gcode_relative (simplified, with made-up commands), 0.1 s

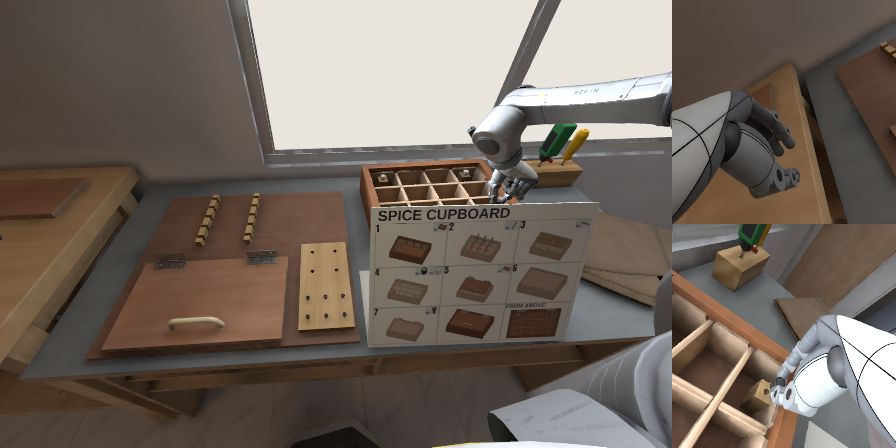R 558 -567 120, 0 0 -100, -13 -99 0, 3, tips 16 37 134, 17 64 135, 7 48 68, -11 46 60. L 567 530 223, 0 0 -100, -100 -8 0, 24, tips 15 -30 134, 26 -70 135, 6 -70 136, -11 -44 71. Base. Head -13 46. Camera 133 -18 584, 67 -16 -72, -23 -97 0

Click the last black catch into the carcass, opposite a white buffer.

T1 G91 G1 X-0.1 Y-0.3 Z-3.7 A0.0 B0.0 C0.0 S0.0
T2 G91 G1 X0.0 Y0.0 Z0.0 A0.0 B0.0 C0.0 S24.2
